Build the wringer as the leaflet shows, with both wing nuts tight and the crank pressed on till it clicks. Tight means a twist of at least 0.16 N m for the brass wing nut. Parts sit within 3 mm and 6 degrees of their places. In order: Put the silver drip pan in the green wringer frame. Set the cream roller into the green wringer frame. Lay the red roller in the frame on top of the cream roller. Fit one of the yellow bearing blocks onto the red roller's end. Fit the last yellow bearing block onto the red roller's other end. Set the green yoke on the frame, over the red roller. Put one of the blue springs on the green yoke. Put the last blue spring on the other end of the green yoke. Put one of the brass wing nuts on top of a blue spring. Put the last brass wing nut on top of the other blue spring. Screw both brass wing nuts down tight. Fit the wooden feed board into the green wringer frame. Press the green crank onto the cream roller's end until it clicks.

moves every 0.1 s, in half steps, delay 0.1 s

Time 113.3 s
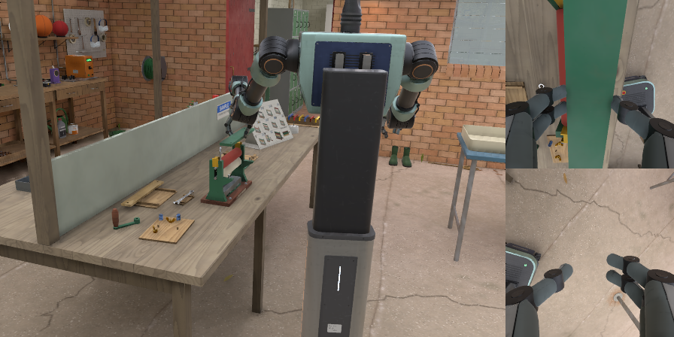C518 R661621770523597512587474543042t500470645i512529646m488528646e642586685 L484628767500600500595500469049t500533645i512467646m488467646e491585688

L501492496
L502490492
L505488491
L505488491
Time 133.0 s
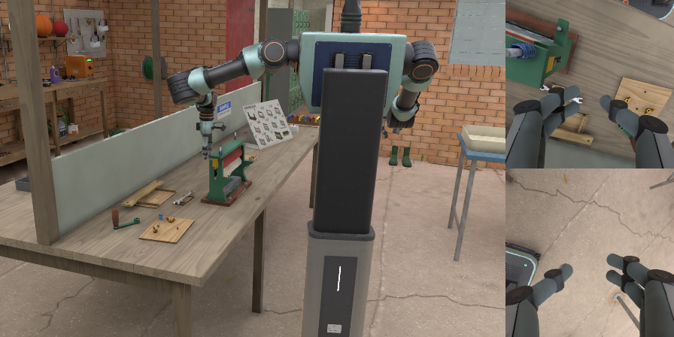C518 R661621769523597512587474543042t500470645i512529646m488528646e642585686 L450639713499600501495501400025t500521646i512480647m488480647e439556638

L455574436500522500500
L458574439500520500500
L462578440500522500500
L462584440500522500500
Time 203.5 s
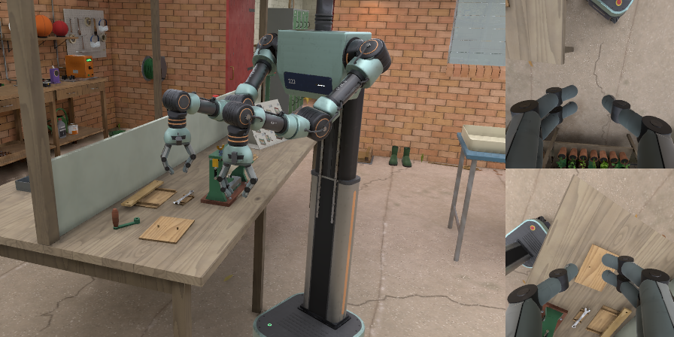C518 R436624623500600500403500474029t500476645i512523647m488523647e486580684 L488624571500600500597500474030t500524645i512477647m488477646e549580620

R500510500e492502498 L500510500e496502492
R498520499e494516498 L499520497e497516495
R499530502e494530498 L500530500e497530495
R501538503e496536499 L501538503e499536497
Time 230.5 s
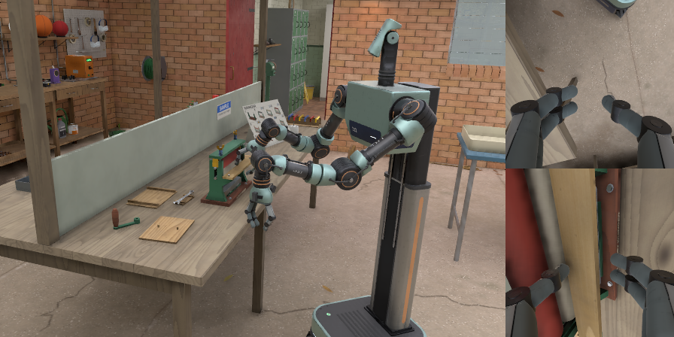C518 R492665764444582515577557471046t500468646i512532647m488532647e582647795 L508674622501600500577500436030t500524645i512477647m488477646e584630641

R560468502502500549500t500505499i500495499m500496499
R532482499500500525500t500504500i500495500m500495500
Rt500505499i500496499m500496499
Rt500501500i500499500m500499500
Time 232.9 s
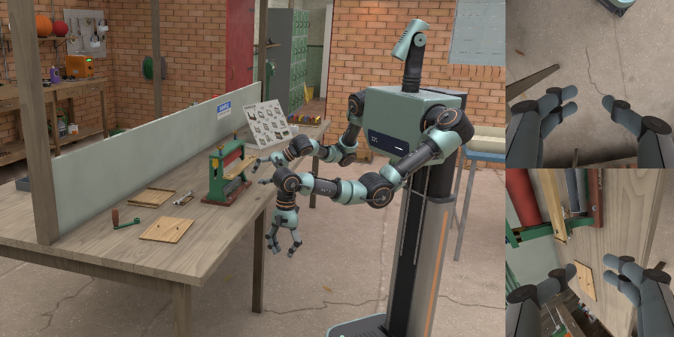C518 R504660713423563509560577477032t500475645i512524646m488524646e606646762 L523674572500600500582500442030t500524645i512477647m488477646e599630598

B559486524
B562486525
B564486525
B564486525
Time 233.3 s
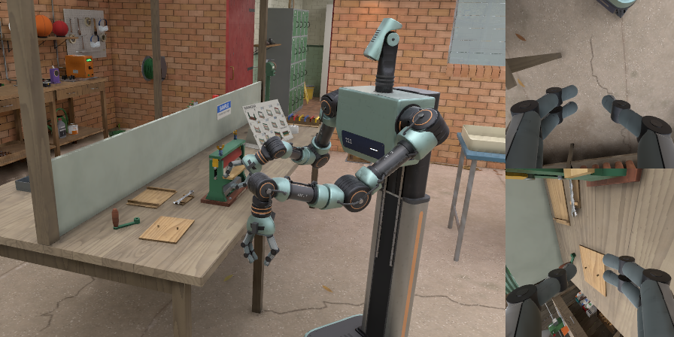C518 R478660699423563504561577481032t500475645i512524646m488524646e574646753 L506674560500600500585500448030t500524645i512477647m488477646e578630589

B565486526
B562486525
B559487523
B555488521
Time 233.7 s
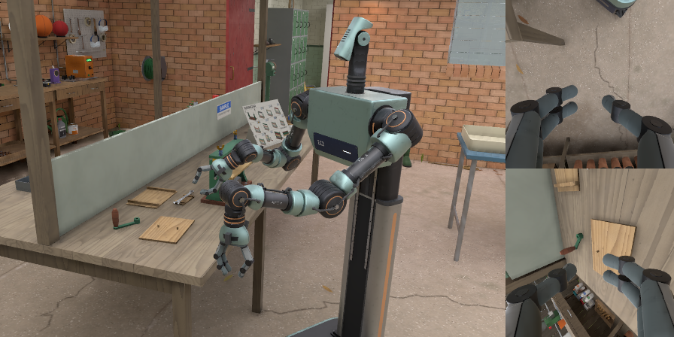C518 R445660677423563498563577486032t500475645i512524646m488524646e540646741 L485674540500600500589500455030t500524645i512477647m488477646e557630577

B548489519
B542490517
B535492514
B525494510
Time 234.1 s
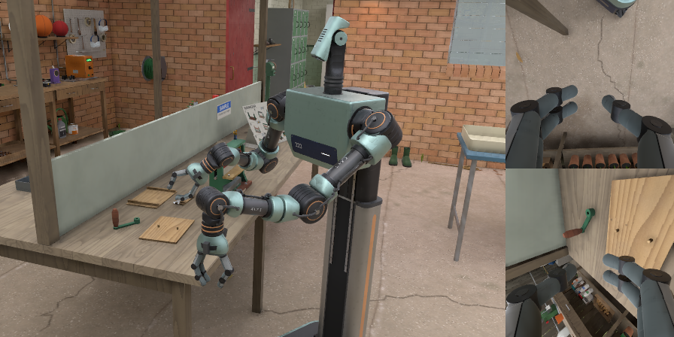C518 R424660661423563494564577490032t500475645i512524646m488524646e514646730 L471674527500600500592500460030t500524645i512477647m488477646e541630568

B516496507
B507498503
hold
hold
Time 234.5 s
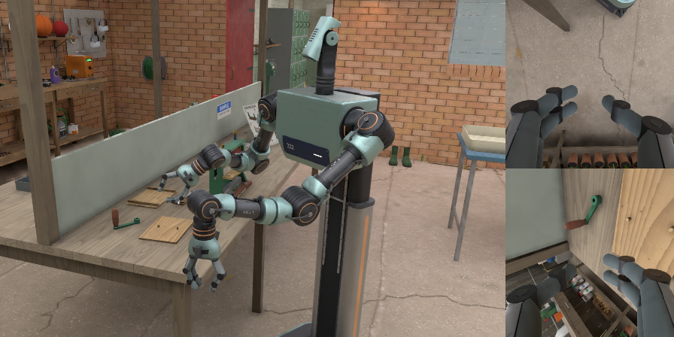C518 R418660656423563492564577491032t500475645i512524646m488524646e505646725 L468674523501600500592500462030t500524645i512477647m488477646e535630564

hold
hold
hold
hold
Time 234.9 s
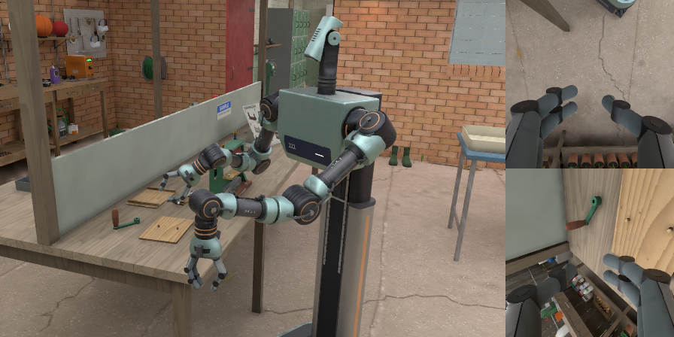C518 R419660656423563492564577491032t500475645i512524646m488524646e505646725 L468674523500600500592500462030t500524645i512477647m488477646e535630564

hold
hold
hold
R490504499499504491500
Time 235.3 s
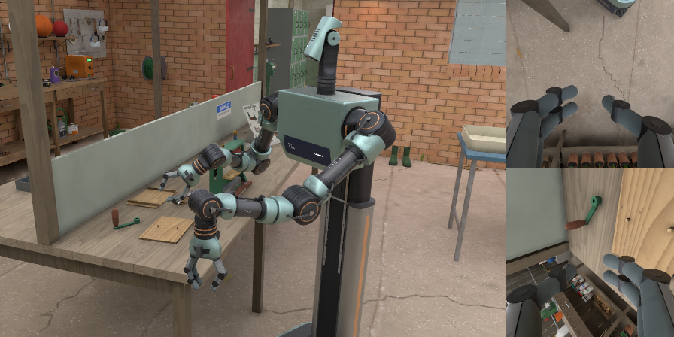C518 R418660656423563492564577491032t500475645i512524646m488524646e505646725 L468674523500600500592500462030t500524645i512477647m488477646e535630564

R471512497496512480500
R446524498494522465500
R427532500493528450500
R421530511490530445500
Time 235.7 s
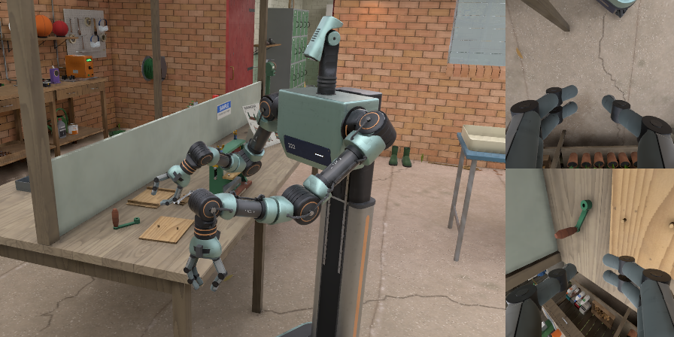C518 R410665656436577498576562480032t500475645i512524646m488524646e495646719 L468674523500600500592500462030t500524645i512477647m488477646e535630564

R425524525490530445500
R430522543491530449500
R440520559493528454500
R447518569494524458500
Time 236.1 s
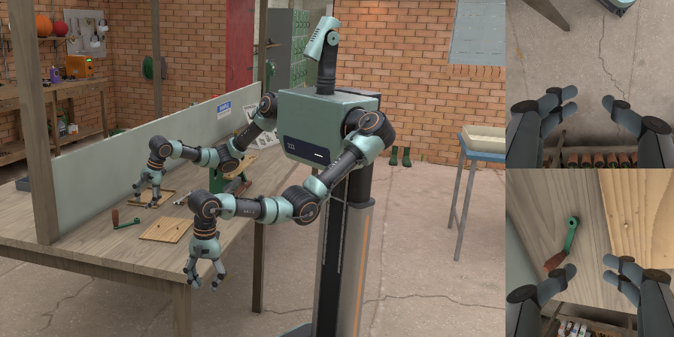C518 R395671661468595502587530461032t500475645i512524646m488524646e473639708 L468674523500600500592500462030t500524645i512477647m488477646e535630564

R453516569492520464500
R468512557494516473500
R482508538497512482500
R494504519500506492500
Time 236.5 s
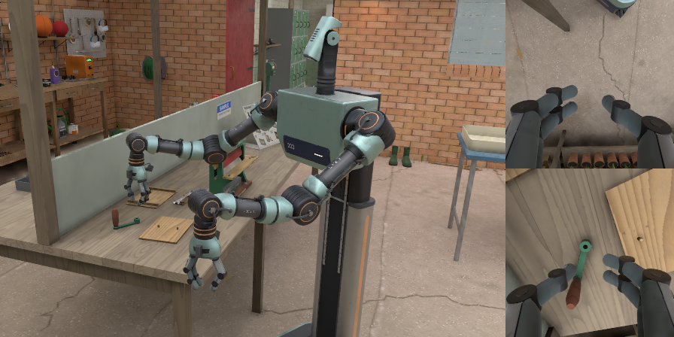C518 R385675676498600500584502445032t500475645i512524646m488524646e461629705 L468674523500600500592500462030t500524645i512477647m488477646e535630564

R500500506
hold
hold
R502522501500498500500
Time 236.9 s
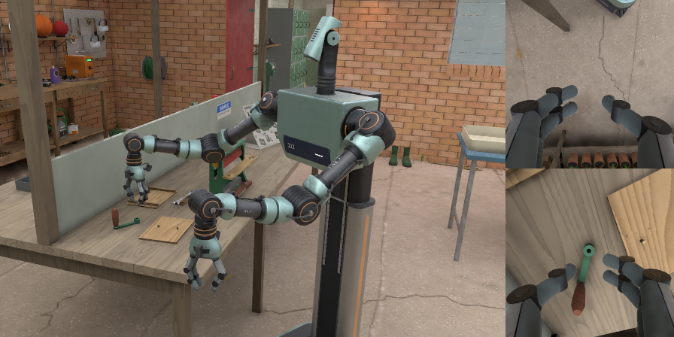C518 R384675678500600500583500444032t500475645i512524646m488524646e459627703 L468674523500600500592500462030t500524645i512477647m488477646e535630564

R500546500500496500500
R497558501501494503500
R497560501
R502552501500498500500
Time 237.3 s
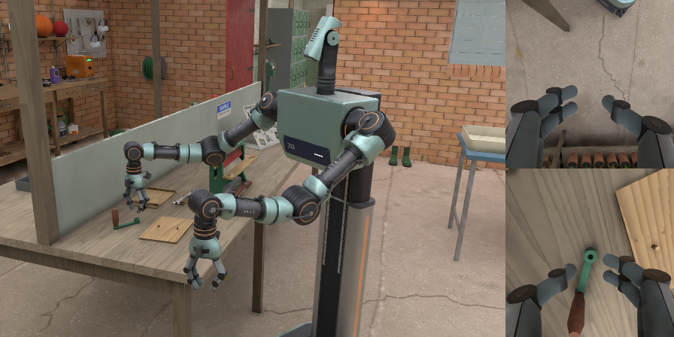C518 R383686678500600500585500447032t500475645i512524646m488524646e460629701 L468674523500600500592500462030t500524645i512477647m488477646e535630564

R503538499500498500500
R502528501
R504522501
R504514499
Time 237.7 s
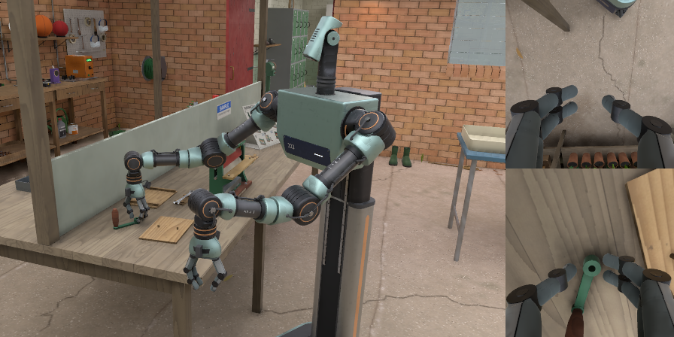C518 R383694678500600500585500448032t500475645i512524646m488524646e461631698 L468674523500600500592500462030t500524645i512477647m488477646e535630564

R504508499
hold
hold
Rt500504500i500496500m500496500
Rt500512500i500488500m500489500
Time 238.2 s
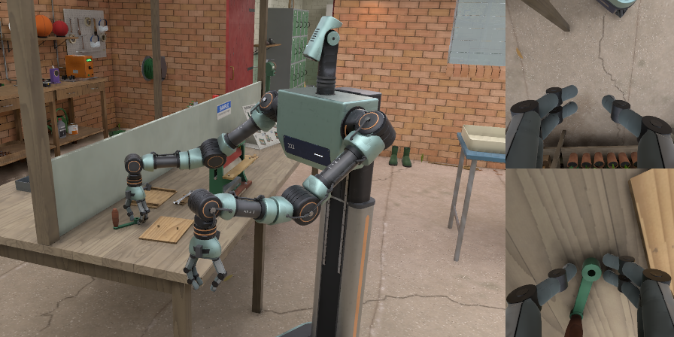C518 R383697678500600500585500448032t500475645i512524646m488524646e461631697 L468674523500600500592500462030t500524645i512477647m488477646e535630564

Rm500489500
Rt500502500i500499500m500499500
Rt500512495i500491497m500491497
Rt500528484i500479490m500479490
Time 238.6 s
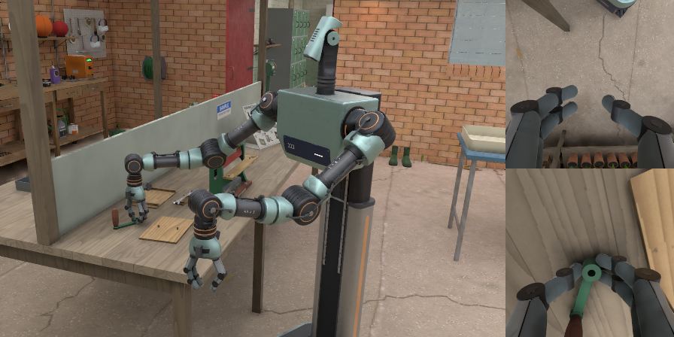C518 R383697678500600500585500448016t500483646i512516647m488517647e461631697 L468674523500600500592500462030t500524645i512477647m488477646e535630564

Rt500539473i500468482m500467483
Ri500468482m500468482
Ri500468482m500467482
hold
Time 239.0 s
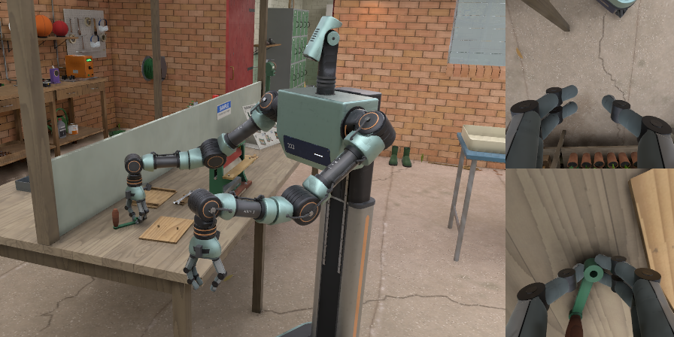C518 R383697678500600500585500448010t500488643i512514646m488515646e461631697 L468674523500600500592500462030t500524645i512477647m488477646e535630564

Rt500535476
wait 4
R503496499
hold
hold
hold
R504484499
R504468501
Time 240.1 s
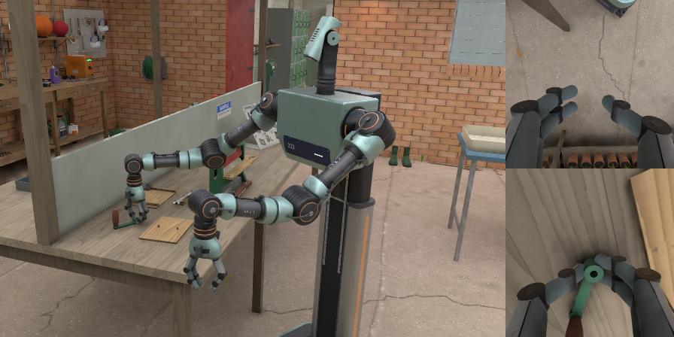C518 R383697678500600500585500448010t500488643i512514646m488515646e461631697 L468674523500600500592500462030t500524645i512477647m488477646e535630564

R501446504
R500430513
R493424536
R487426557
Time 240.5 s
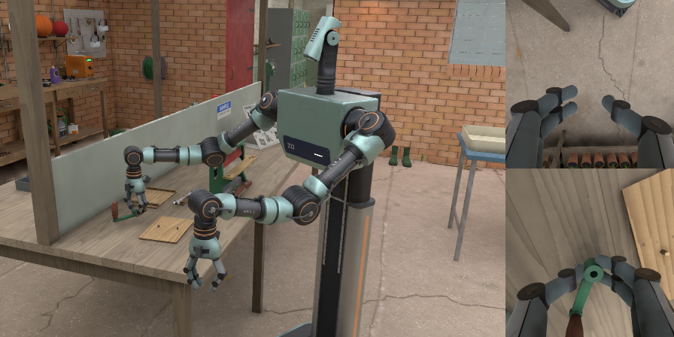C518 R383687679500600501585500447010t500488643i512514646m488515646e460629701 L468674523500600500592500462030t500524645i512477647m488477646e535630564

R481430574t500535477m500466481
R482432584
R485434589
R490440591
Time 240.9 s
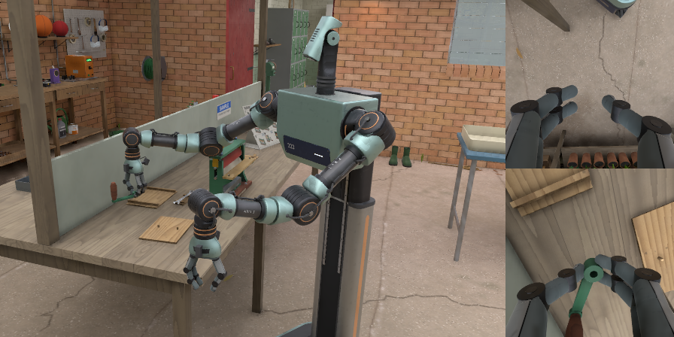C518 R379674692500600501585500448010t500488643i512514646m488515646e457621710 L468674523500600500592500462030t500524645i512477647m488477646e535630564

R504450595
R516458595
R523470581
R524480556
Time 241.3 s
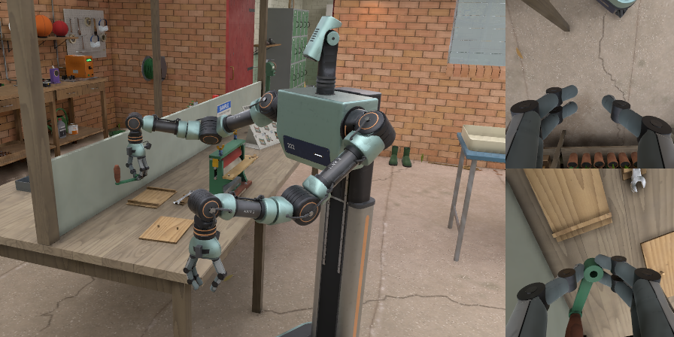C518 R378661715500600500585500448010t500488643i512514646m488515646e458611722 L468674523500600500592500462030t500524645i512477647m488477646e535630564

R518488529
hold
hold
hold
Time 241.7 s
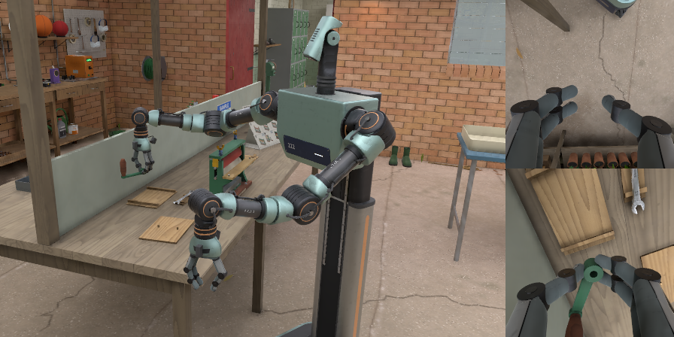C518 R381659723500600500585500448010t500488643i512514646m488515646e461607729 L468674523500600500592500462030t500524645i512477647m488477646e535630564

hold
hold
R506498502
R506498502
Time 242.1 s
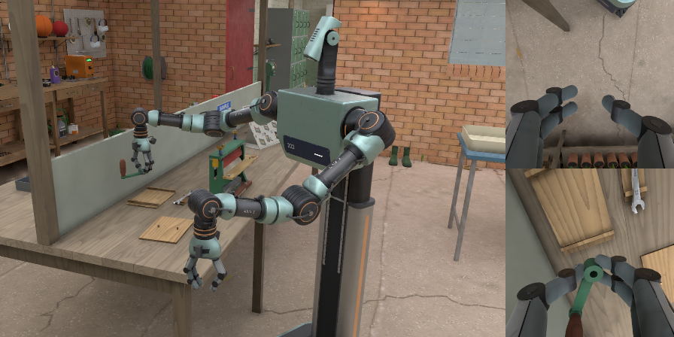C518 R381659723500600500585500448010t500488643i512514646m488515646e461607729 L468674523500600500592500462030t500524645i512477647m488477646e535630564

hold
hold
hold
B497496496
B490489488
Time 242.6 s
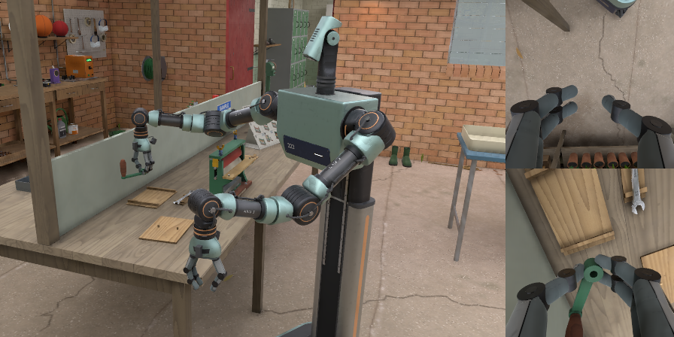C518 R381659723500600500585500447010t500488643i512514646m488515646e461607729 L468674523500600500592500462030t500524645i512477647m488477646e535630564

Rt500534478i500467482m500466480 B483481479
B476474471
B470467464
R506498508497500501500 B466462459
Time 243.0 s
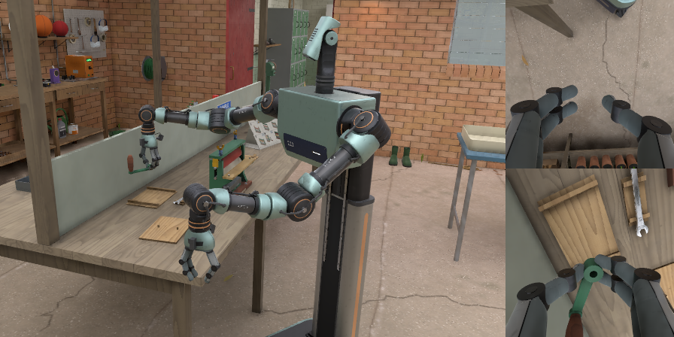C518 R387659743500600501582500443010t500487643i512514646m488515646e467607746 L462674539500600500590500456030t500524645i512477647m488477646e532631576

B462458454
R503496497 B458455449
B455453446
B454452444
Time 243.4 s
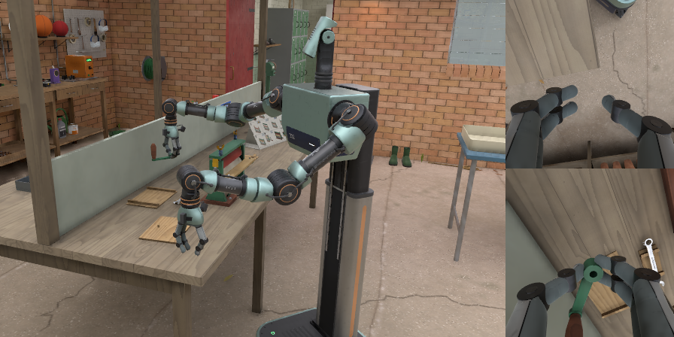C518 R405659793500600500573500432010t500487643i512514646m488515646e485607784 L451674580501600500583499444030t500524645i512477647m488477646e525630607

B454451444
B456453447
B458456450
B462459454
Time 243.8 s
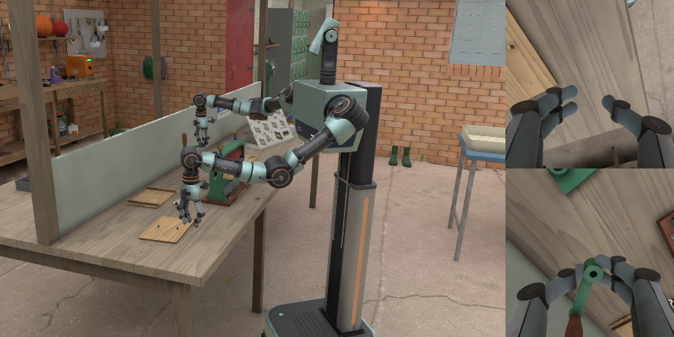C518 R433660842500600500562500422010t500487643i512514646m488515646e514607825 L446674624500600499574499432030t500524645i512477647m488477646e523630643

B467464459
B473470466
B479477474
B485483481
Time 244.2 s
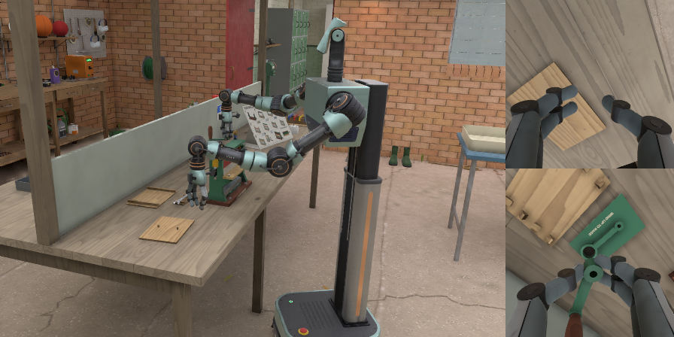C518 R467660885500600500550500413010t500487643i512514646m488515646e539607853 L448674668500600499563499422030t500524645i512477647m488477646e526630671

B492491489
hold
hold
hold
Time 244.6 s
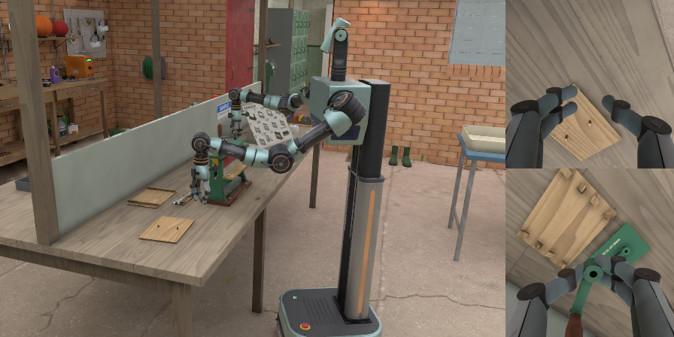C518 R476659895500600500547500412010t500487643i512514646m488515646e548607860 L449674679500600499560499420030t500524645i512477647m488477646e527630679

hold
hold
hold
hold
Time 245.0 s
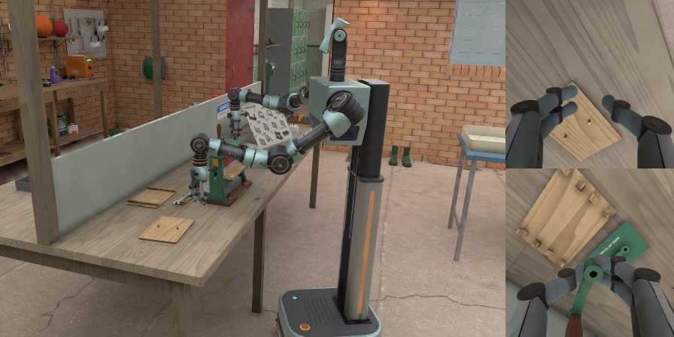C518 R475659894500600500547500412010t500487643i512514646m488515646e548607860 L449674678500600500560500420030t500524645i512477647m488477646e527630679

hold
Ri500468481m500466479
hold
R508498494498502499500
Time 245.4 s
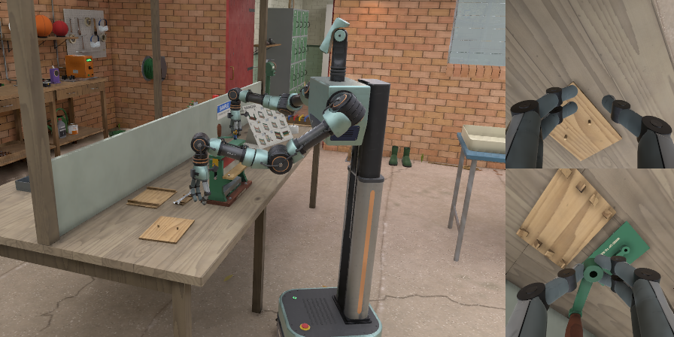C518 R476659895500600500547500412010t500487643i512514646m488515646e548607860 L449674678500600500560500420030t500524645i512477647m488477646e527630679

R512498487493506496500
R521500473487516490500
R533506454478526483500
R546512439467536477500
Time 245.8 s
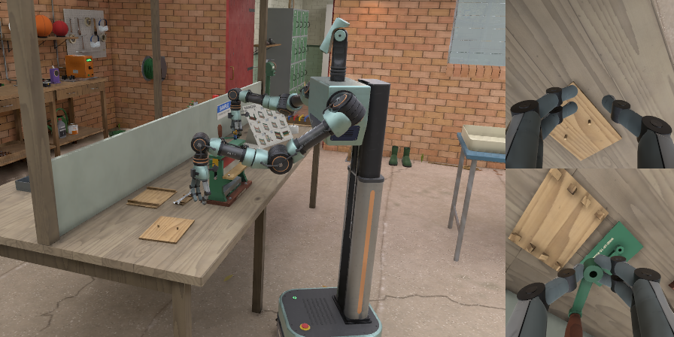C518 R478660892504600495541493409010t500487643i512514645m488515646e547608860 L449674679500600500560500420030t500524645i512477647m488477646e527630679

R554516427461544471500
R559514420458548468500
R559512418456550467500
R557508419454552467500
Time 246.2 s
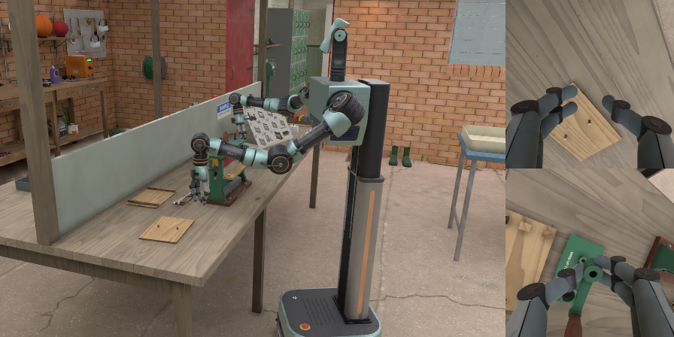C518 R487663878517594469513467407010t500487643i512514645m488515646e549609860 L449674678500600500560500420030t500524645i512477647m488477646e527630679

R550504419452554466500
R541496423452554466500
R534488425451554464500
R528486429452554464500
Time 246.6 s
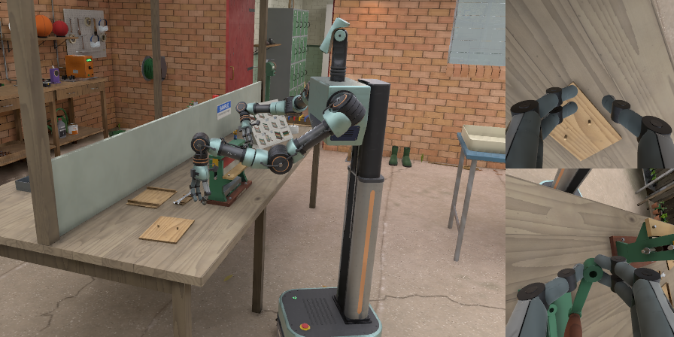C518 R498665860518571432466440428010t500487644i512514645m488515645e557610862 L449674679500600500560500420030t500524645i512477647m488477646e527630679

R521486431454552467500t500534479m500466479
R516490434454554467500
R500506439452556466500
R481524446451556464500
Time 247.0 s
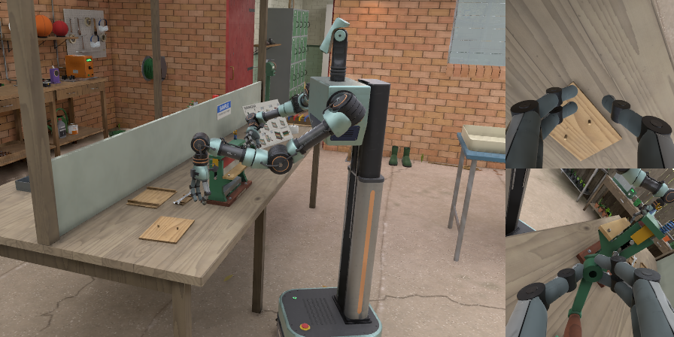C518 R502662843498535406425438478010t500487644i512514645m488514645e568606865 L449674679500600500560500420030t500524645i512477647m488477646e527630679

R467534450454552467500
R462536455460544473500
R467526450474530482500
R478512451488514490500
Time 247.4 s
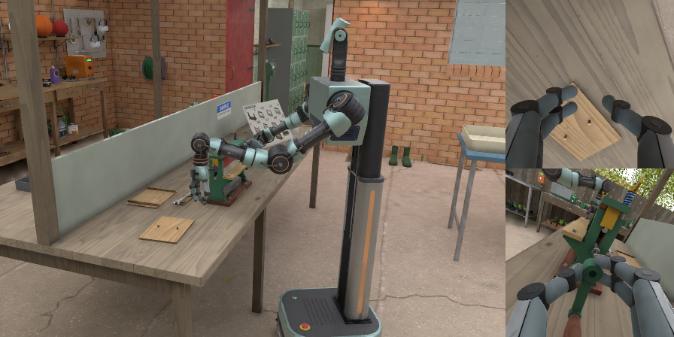C518 R495668832467507406413459528010t500487644i512513645m488514645e576620859 L449674679500600500560500420030t500524645i512477647m488477646e527630679

R489500463
R495498475500502500500
R499498489
R501498496
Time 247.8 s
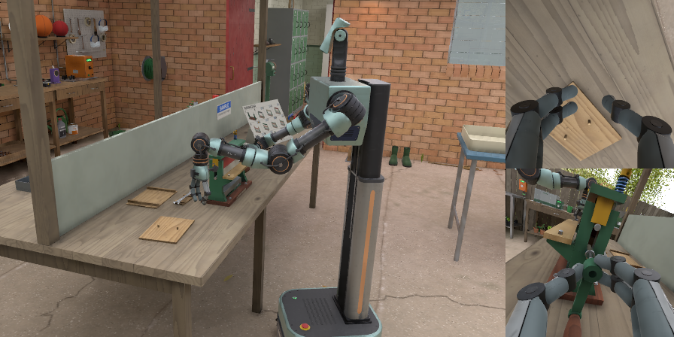C518 R491670824461503408413465536010t500487644i512513645m488514645e578624857 L449674678500600500560500420030t500524645i512477647m488477646e527630679

hold
hold
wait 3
R501496498
hold
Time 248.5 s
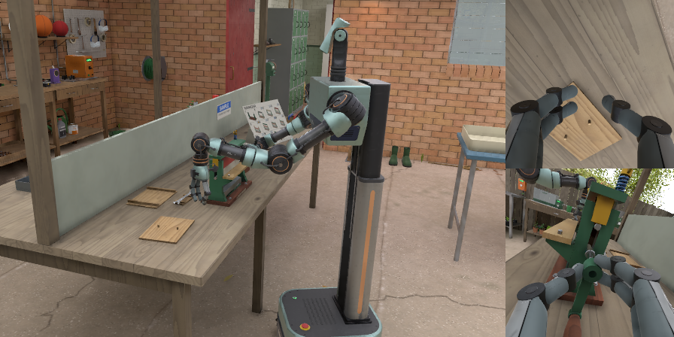C518 R491670824460503408414465536010t500487644i512513645m488514645e578624857 L449674679500600500560500420030t500524645i512477647m488477646e527630679

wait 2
R503498497
R502498494500498500500
R500498494500496500500
R499498491500496500500
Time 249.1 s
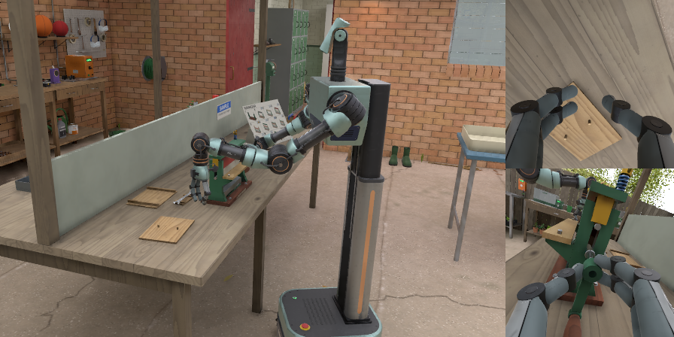C518 R491670823461503408413465536010t500487644i512513645m488514645e577624856 L449674679500600500560500420030t500524645i512477647m488477646e527630679

R499498489500496500500
R498498487499494502500
R498498487
R498498487500498500500
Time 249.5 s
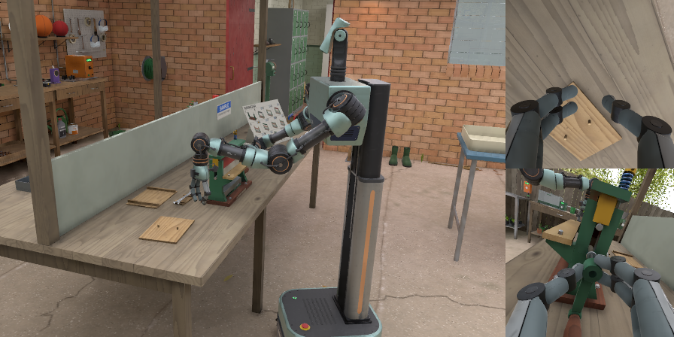C518 R490670821464502407412465533010t500487644i512513645m488514645e576627855 L449674679500600500560500420030t500524645i512477647m488477646e527630679

R500496487
R499496489
R499496489500500500500
R499496489
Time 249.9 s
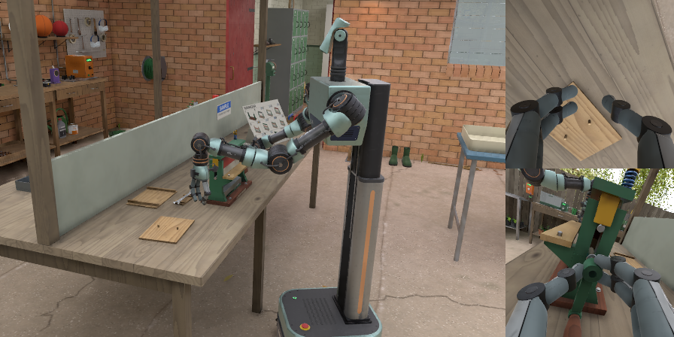C518 R489670819465502406412465532010t500487644i512513645m488514645e575628854 L449674678500600500560500420030t500524645i512477647m488477646e527630679

R501496490
R501496490
hold
hold
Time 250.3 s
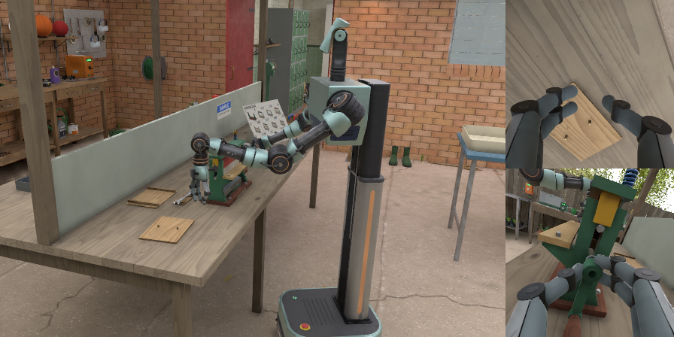C518 R489670818465502406412465532010t500487644i512513645m488514645e575628854 L449674679500600500560500420030t500524645i512477647m488477646e527630679

hold
hold
R502496492
R500496487
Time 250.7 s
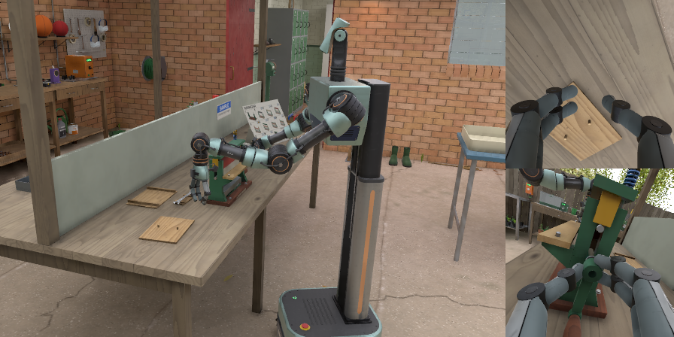C518 R488670818465502406412465532010t500487644i512513645m488514645e575628853 L449674679500600500560500420030t500524645i512477647m488477646e527630679

R499496483
R498496480
R498496480
R498496480
